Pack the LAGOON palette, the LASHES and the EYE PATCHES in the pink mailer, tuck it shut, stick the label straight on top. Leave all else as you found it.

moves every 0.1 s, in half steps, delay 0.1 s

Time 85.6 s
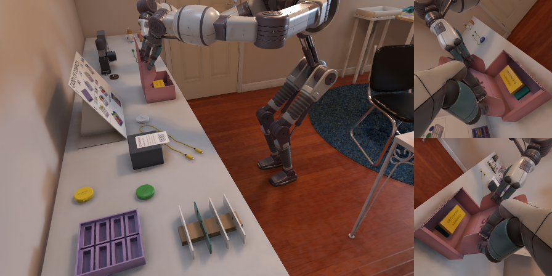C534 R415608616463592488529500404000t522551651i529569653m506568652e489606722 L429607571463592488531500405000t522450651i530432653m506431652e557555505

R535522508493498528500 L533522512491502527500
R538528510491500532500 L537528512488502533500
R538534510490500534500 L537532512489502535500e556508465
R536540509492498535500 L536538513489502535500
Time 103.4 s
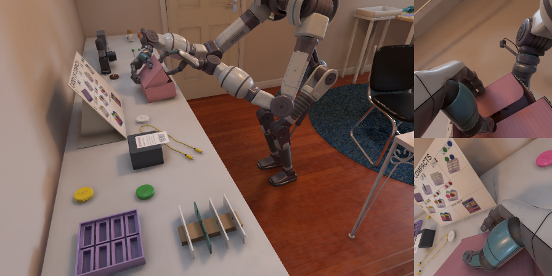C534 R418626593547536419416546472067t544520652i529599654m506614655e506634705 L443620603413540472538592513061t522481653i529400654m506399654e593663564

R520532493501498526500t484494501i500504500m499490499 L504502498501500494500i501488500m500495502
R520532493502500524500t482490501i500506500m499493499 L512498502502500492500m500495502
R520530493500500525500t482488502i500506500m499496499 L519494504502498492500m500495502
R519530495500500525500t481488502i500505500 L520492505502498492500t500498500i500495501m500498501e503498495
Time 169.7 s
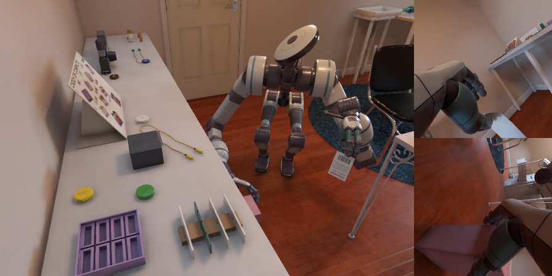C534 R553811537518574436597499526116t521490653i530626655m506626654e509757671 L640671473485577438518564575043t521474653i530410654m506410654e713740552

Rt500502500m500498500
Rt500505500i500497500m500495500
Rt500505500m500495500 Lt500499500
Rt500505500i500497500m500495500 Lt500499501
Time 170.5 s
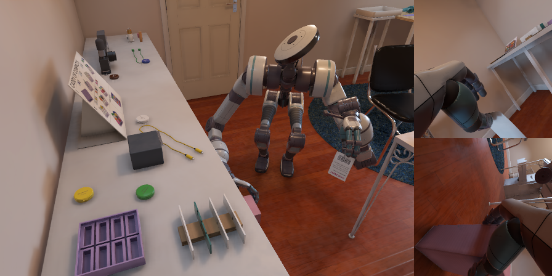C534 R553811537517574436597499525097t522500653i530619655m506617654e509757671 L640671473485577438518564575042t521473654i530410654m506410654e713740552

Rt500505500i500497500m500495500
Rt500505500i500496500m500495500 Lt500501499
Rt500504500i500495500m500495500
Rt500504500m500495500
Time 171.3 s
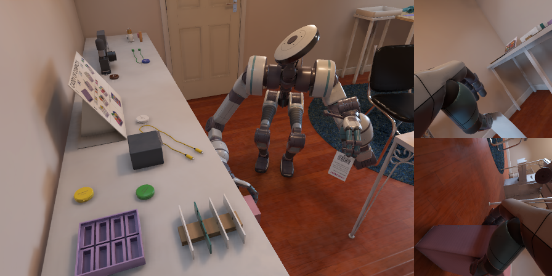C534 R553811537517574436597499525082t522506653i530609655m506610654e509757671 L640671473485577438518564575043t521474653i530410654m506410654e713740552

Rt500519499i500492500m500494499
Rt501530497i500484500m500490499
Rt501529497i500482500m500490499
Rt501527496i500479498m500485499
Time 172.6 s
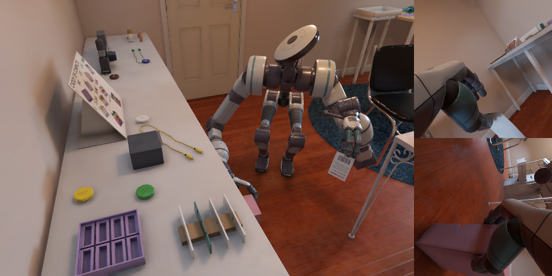C534 R553809537517575436597499525068t522516653i530604655m506604655e508756672 L640671473485577438518564575043t521474654i530410654m506410654e713740552

R500450500
R500440500
R500438500e488494500 Lt500501500
R501450498e492496498
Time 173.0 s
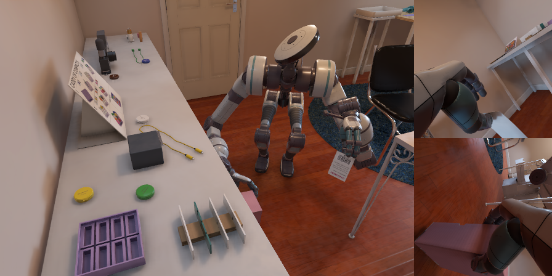C534 R553798537517575436597500525068t522516653i530604655m506604655e504754671 L640671473485577438518564575042t521473653i530410654m506410654e713740552

R501474498
hold
hold
R498488499500502491500
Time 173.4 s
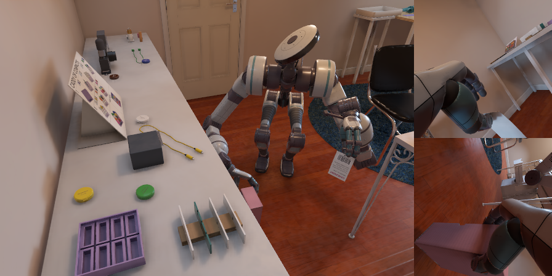C534 R553793537517575436597500525068t522516653i530604655m506604655e504754671 L640671473485577438518564575043t521474653i530410654m506410654e713740552

R498476496502504485500
R496468495502506480500
R496466495504506477500
R496464495503506474500
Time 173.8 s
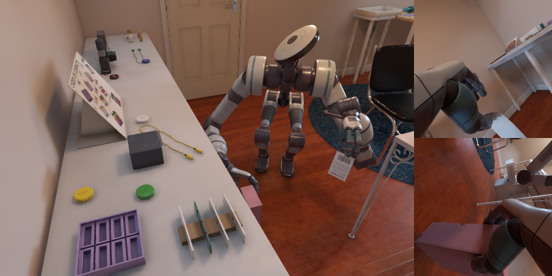C534 R553788536523574437597488522068t522516653i530603655m506604655e504754671 L640671473485577438518564575043t521474653i530410654m506410654e713740552

R494460494501508473500
R494458494502508471500
R492456493502510469500 Lt500500501
R493454492501510466500
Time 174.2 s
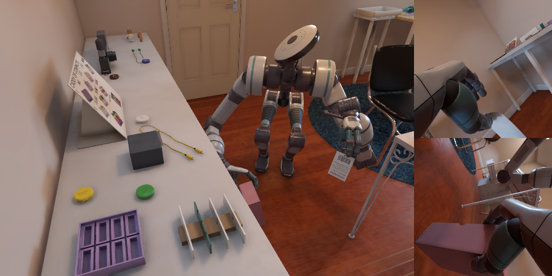C534 R552780535534570438594469516068t522516653i530603655m506604655e506756671 L640671473485577438518564575043t521474653i530410654m506410654e713740552

R495452493501510466500
R495450493501510466500
R494450494499512465500
R497448494498512462500
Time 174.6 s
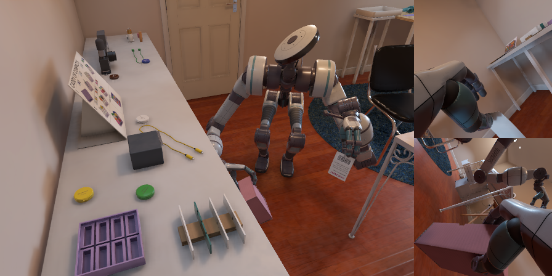C534 R551769534546562436584447509068t522515653i530603655m506604655e512758672 L640671473485577438518564575043t521474654i530410654m506410654e713740552

R495448493498512462500
R495448493498512462500 Lt500500499
R494448494497512461500
R497446494497512461500
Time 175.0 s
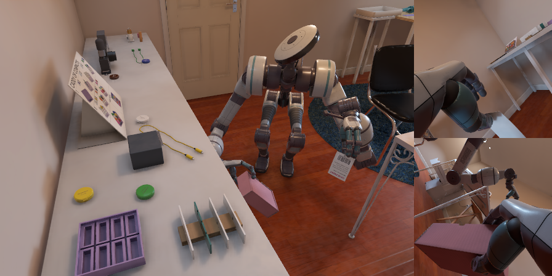C534 R550759532554551432570429502068t522515653i530603655m506604655e518761673 L640671473485577438518564575043t521474654i530410654m506410654e713740552

R497448494496512463500 Lt500501500
R497448494495512465500
R497448494493512464500
R499450493493512464500
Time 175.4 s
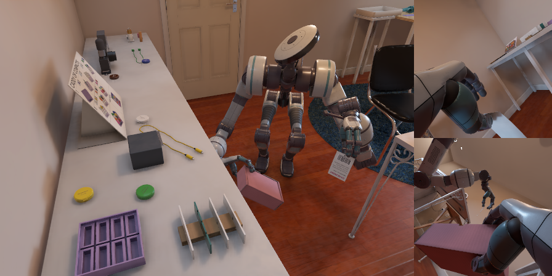C534 R549746531559533426546411498068t522515653i530603655m506604655e532766673 L640671473485577438518564575044t521474653i530410654m506410654e713740552

R498450495494512467500
R498452495493512468500
R498452495493512468500e558514496
R498456495493512471500e540508502
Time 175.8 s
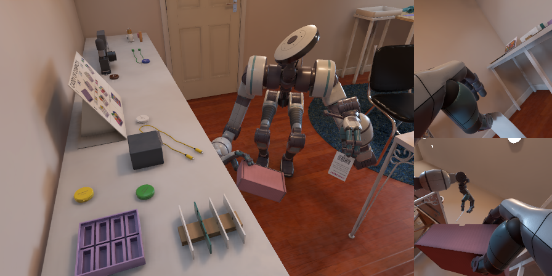C534 R549735529558516420524403498068t521515653i530603655m506604655e544770672 L640671473485577438518564575044t521474653i530410654m506410654e713740552

R500456496494510474500e526504508
R500458496493510475500e532504500 Lt500499500
R498462495491510479500e543508492
R500464496493508484500e540508490
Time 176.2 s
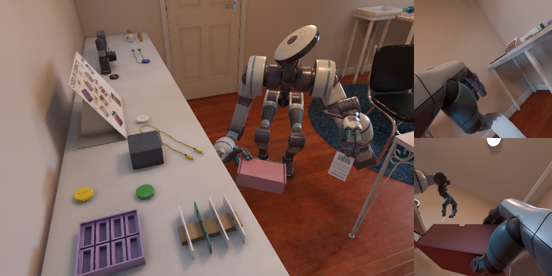C534 R548726528554504416506400500068t521515653i530603655m506604655e550771673 L640670473485577438518564575043t521474653i530410654m506410654e713740552

R500464496496508491500e530506492
R500466496498506495500e519502495
R499472497498506496500e512502495
R501484498e508502498
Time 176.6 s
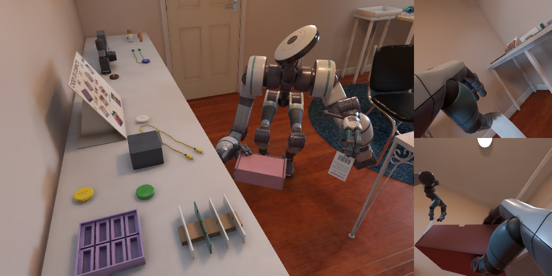C534 R548718527550499414501400502068t521515653i530603655m506604654e553771672 L640670473485577438518564575043t521474653i530410654m506410654e713740552

Re505502498
R500498500
Lt500501500
hold
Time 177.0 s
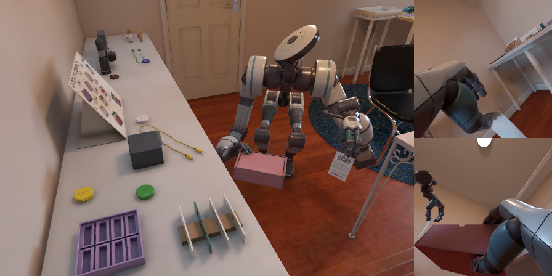C534 R548717526549499413501400502068t521515653i530603655m506604654e553771672 L640671473485577438518564575043t521474653i530410654m506410654e713740552

R500496500 L500496500
R500492500e505494498 L500492500e497494501
R502484501t503530495i499482498m501488498e505488498 L500484500e496488500
R502476501e503484499 L501476503e494482499
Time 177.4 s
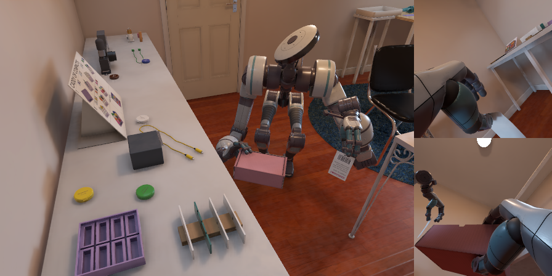C534 R548716526549499413501400502068t521515653i530603655m506604654e553770672 L640669473485577438518564575044t521474653i530410654m506410654e713739551

R500468500e501480498 L501470503e495476497
R499462502e501474498 L500464500e497468498
R499454502e501468498 L500456500t500499500e495460497
R500448500e499464497 L501448503e495456497
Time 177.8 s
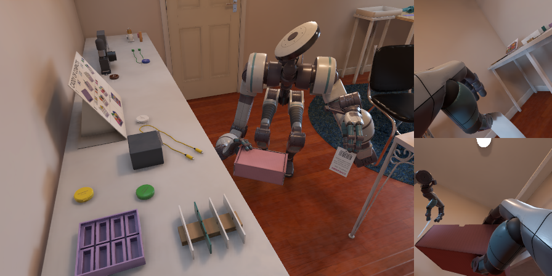C534 R548709527549498413501400502068t521515653i530603655m506604654e552764672 L640663474485577438518564575044t521474653i530410654m506410654e712732551

R500442500e498460495 L501442503e493450496
R502444501e502458497 L502444501e494450499
R501448503e504458498 L500448500e497452505
R500454500t504530495i499482498e505456498 L500454500499500502500e499454511
